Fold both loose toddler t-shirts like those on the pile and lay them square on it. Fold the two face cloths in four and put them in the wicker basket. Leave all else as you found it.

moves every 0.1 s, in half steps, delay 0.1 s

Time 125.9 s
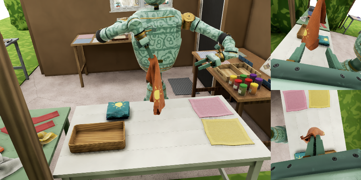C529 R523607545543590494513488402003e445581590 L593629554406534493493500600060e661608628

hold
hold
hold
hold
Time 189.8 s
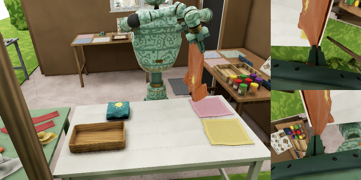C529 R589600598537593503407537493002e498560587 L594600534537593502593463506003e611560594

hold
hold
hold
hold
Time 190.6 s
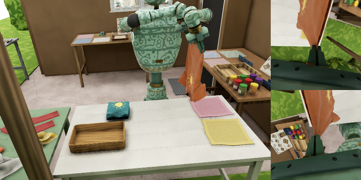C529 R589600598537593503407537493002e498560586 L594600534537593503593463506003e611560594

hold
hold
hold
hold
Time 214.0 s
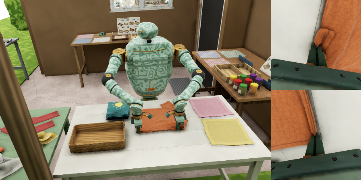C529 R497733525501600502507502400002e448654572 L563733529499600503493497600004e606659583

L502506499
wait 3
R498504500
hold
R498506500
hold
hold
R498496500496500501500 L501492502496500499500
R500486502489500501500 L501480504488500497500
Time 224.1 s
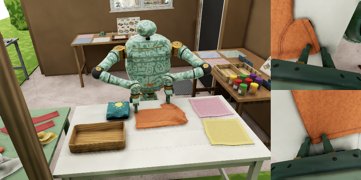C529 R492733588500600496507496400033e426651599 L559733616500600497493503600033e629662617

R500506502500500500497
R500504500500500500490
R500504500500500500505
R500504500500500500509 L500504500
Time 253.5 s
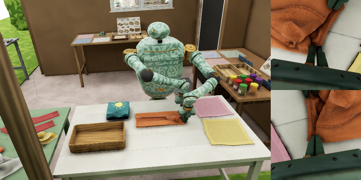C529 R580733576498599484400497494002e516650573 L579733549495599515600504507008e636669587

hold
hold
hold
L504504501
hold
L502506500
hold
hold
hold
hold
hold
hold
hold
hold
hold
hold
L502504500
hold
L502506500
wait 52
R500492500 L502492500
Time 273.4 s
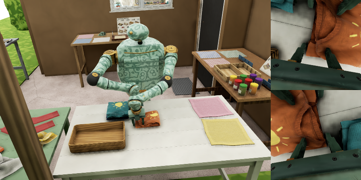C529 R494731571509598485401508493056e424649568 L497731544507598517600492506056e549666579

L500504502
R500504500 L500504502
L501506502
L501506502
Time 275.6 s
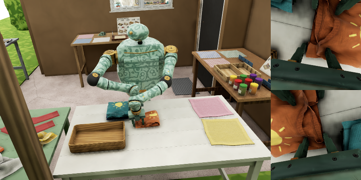C529 R495732571509598485401508492028e424649568 L497733545508598516599491506042e549667580

R496506499500500502491 L498506500501500502490
R496506499502500500490 L500508500501500502491
R498506500500500500490 L500506500500500502491
R498506500500500502494 L500506500500500500491
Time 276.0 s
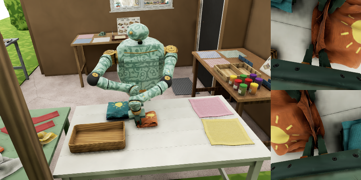C529 R495732570509598485401508492016e424649568 L497732545507598516599492506012e549667579

R500506500500500502492 L500506500500500500494
R500506500502500500494 L500506500500500502495
L500506500502500500495
L500506500502500500495
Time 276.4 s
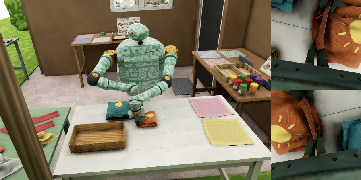C529 R495732571509599485401508492007e424649568 L497732545507598516600492506009e549667579

hold
hold
R498504500
hold
R500506500
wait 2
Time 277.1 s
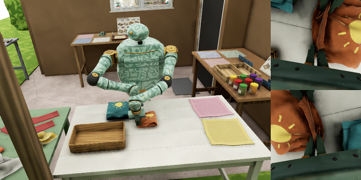C529 R495732571509599485401508492007e424649568 L497732545507598517600492506009e549667580

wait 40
R502492500500502502500 L504488501500500502500
R506474501499502504500 L506468501499500504500
R512454501499502506500 L510450500498498508500
R518440502498502508500 L514438501498498508500
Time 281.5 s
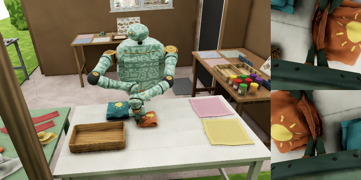C529 R495728571507599485400506493006e425647567 L497728545505599516600494506009e552666578

R522436503 L518434502499498506500
R524438504501500504500 L520436503501500504500
R524438504501500504500 L524438502501500502500
R528438503501500504500 L528438503501498502500
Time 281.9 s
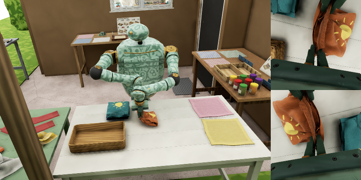C529 R500714571503599484400502493006e431636565 L502714545500599515600499506009e562660575

R528434505499496504500 L530436503501496502500
R526434504500492502500 L530434503500492502500
R522436503500490500500 L530436505500490502500
R518438502500486500500 L532438506502486500500
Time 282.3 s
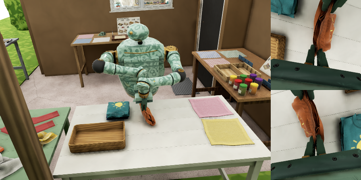C529 R506700571501599484401499490006e437624565 L508700545498599515599501511009e570652573

R512450503500482500500 L527450507502482500500
R503462503500476500500 L523462506500476500500
R496472501500472500500 L521472507500472500500
R492476500500470500500 L518474511502470500500
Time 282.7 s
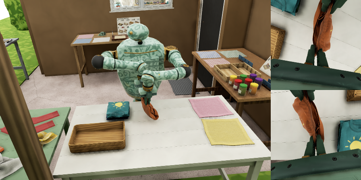C529 R507690572504599484403499474006e437618567 L514690547495599514597501526009e579644573

R490478500500470500500 L517478513502468500500
R488480499500470500500e473514501 L516480512500468500500
R488482499500468500500e473516501 L516482512500468498500
R486484499500468500500 L513484514500468498500
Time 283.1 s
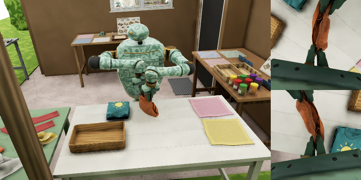C529 R505685571507599486412500453006e431619567 L518685549492599513588501548008e585640574

R486486499500468502500 L513484516500468500500
R488488499500468502500 L513486516502468500500
R490488498500470500500 L509488515502468500500
R490488498500470500500 L507490514500468500500
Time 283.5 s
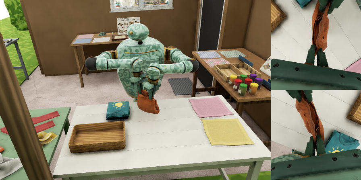C529 R503682571510599488426500432006e426621568 L521682552489599511574500568008e591635576

R490488498500468500500 L507488514500468500500
R492490498498468500500 L509488515500468500500
R493490496498470500500 L508490516500468500500
R493490494500470502500 L506490516500468500500
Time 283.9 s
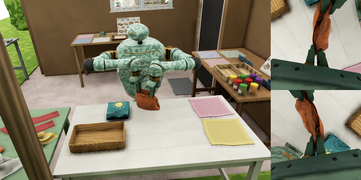C529 R501680570513599491445500417006e422623569 L522680555487599508555500584008e595632578

R494490492500468502500 L506490518502468500500
R494490492500468500500 L506490518501468502500
R494490490500470500500 L506490518500470502500
R496492491500470500500 L506492518500470500500
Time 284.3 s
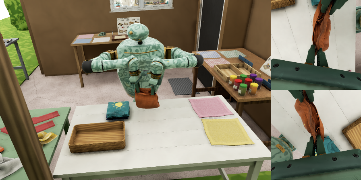C529 R499678568514599494466500406006e419626569 L523678559485599505533501594008e599628580

R496494491500468500500 L503494519500468500500
R494496490500468500500 L501494519500468500500
R495496488498470500500e496520499 L501494519502468500500
R497496489498470501500e499518498 L501496519502470500500
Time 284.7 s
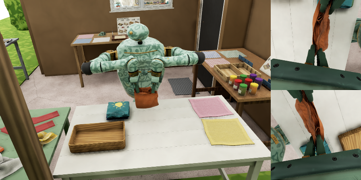C529 R498677566515599498490500401006e418629569 L524677563484599501510501600008e602625582

R498496491500476502500 L500496516500476500500
R500496494500484500500 L501496513500482500500
R500498498500492500500 L500498506
R500500500
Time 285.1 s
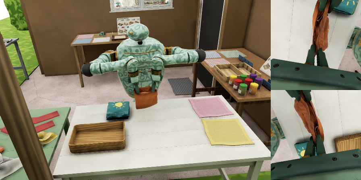C529 R498676564515599501506500400006e418631569 L524676566484599499494500600008e603622583

hold
hold
hold
L500500502500498500500
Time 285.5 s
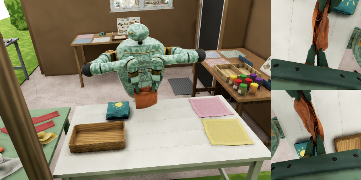C529 R498676564515599501506500400006e418631569 L524676566484599499494500600008e603621583

hold
hold
hold
hold
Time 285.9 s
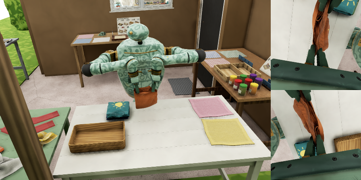C529 R498676564515599501506500400006e418631569 L524676566484599499493500600008e603621583

hold
hold
hold
hold
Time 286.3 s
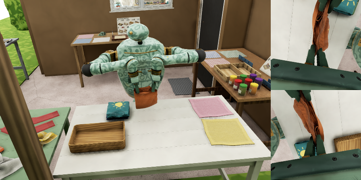C529 R498676564515599501506500400006e418631569 L524676566484599499493500600008e603621583

hold
R500476502500498498500 L500476502
R498458501 L498458501500500498500
R498468501 L498468501
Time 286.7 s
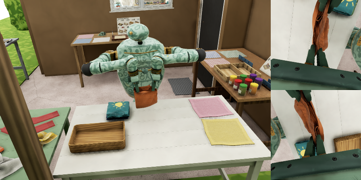C529 R498673564516599501506500400006e418630569 L524673566484599499493500600008e603620583

R500490502
hold
hold
hold
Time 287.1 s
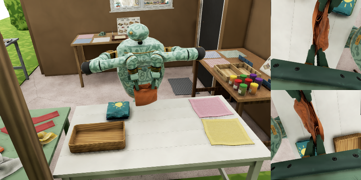C529 R498671564516599501506500400006e418628570 L524671566485599499493500600008e602617584

hold
B497496500
B492489500
B487482500
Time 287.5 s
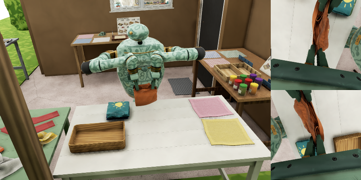C529 R497671564515599501507500400006e417628570 L523671566484599499493500600008e602617584

B483476499
B480470499
B477466500
B474463500
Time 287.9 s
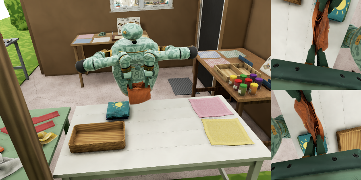C529 R485671572516599501506500400006e406628577 L511671573485599499493500600008e591617590

B472461499
L499498504 B471459499
B472459500
B473461500
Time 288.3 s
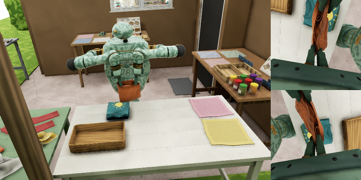C529 R466671583516599501506500400006e388628587 L492671585485599499494500600008e573617601

B474463500
B476466499
B479471499
B483477500
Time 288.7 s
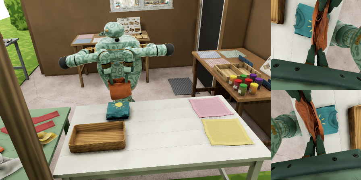C529 R449671593516599501506500400006e371628598 L475671595485599499494500600008e556617611

B488482500
B493489500
hold
hold
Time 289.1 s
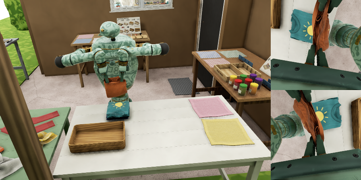C529 R442671597516599501506500400006e363628603 L468671599485599499494500600008e547617616

hold
hold
hold
hold
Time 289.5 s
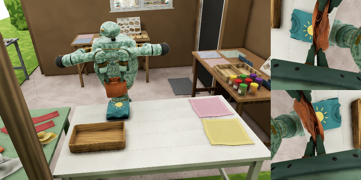C529 R443671597516599501506500400006e363628603 L469671599485599499494500600008e547618616

hold
hold
hold
hold
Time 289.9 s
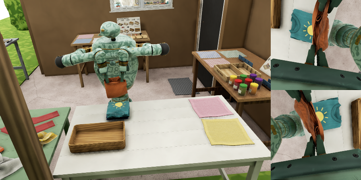C529 R443671597516599501506500400006e363628603 L469671599485599499494500600008e547617616

hold
hold
hold
hold
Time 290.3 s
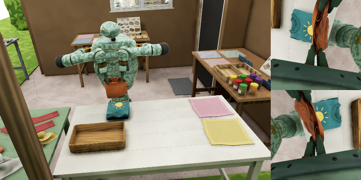C529 R443671597516599501506500400006e363628603 L469671599485599499494500600008e547617616

hold
hold
hold
hold
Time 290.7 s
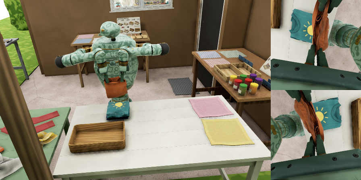C529 R443671597516599501506500400006e363628603 L469671599485599499494500600008e547617616

hold
R501510494 L503510495
R505522489 L505522489
R507530481 L507530481
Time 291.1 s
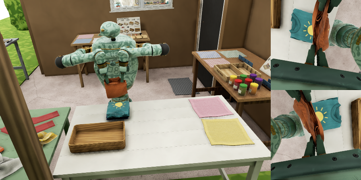C529 R443672596516599501506500400006e363628603 L469672598485599499494500600008e548618616

R506536475 L506536475
R505536472 L507536473
R503534470502500500500 L505534470
R503532470 L504532468502500500500
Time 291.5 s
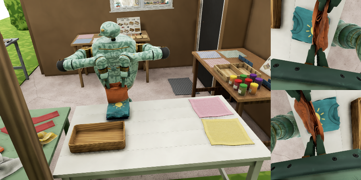C529 R444680590516599501506500400006e365634602 L471680592485599499494500600008e548624615

R502532467 L502532466
R502534467500500500500 L502532466502500500500
R501534469502500500500 L502534467
R501534471502502500500 L503534470500500500500
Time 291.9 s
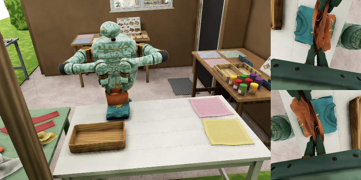C529 R445688583515599503506502400006e367640601 L471688585484599502494498600008e546630613

R501534471 L503534472500500500500
R501536471500500500500 L501536471502500500500
R500538473502500500500 L501536471
R502538476 L502538476502500500500
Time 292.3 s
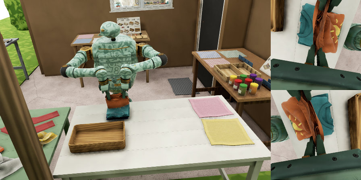C529 R445696577515599504506504400006e369645601 L471696578484599503495496600008e544636612

R501540478 L501540478
R501542480500500500500 L503542480
R500542484502500499500 L502542482500500500500
R501544486 L501544486
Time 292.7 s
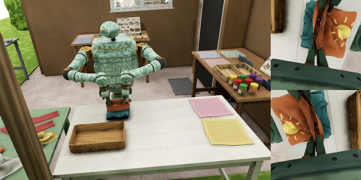C529 R446705572515599506506505400006e372651601 L472705573484599504495495600008e541642611

R500544490 L500542490
R500534494 L500534494
R500524498 L500524498
R500510500 L500510500
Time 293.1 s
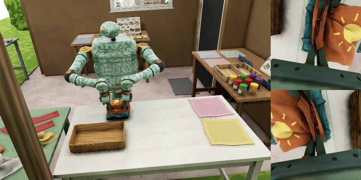C529 R446713569516599506505506400006e374657601 L472714571484599504496495600008e539648610

hold
R500500500
hold
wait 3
R499484504 L499484504
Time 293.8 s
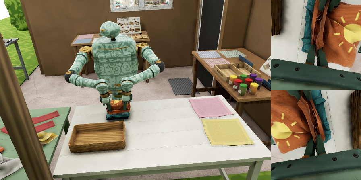C529 R446714569516599506505505400006e374658602 L472714571484599504496495600008e539649610

R498466508500500502500 L498466508
R497452514 L497452512502500500500
R498444518498500500500 L496444516
R497442522498500500500 L497442520
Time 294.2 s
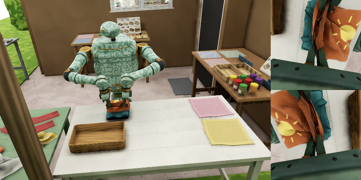C529 R446707571515599506505505400006e373654601 L471707572484599505496495600008e540646610

R496444524 L496444524500498500500
R497444528498500500500 L497444528498498500500
R497446530 L496446532
R496446534498500500500 L496446534498500500500
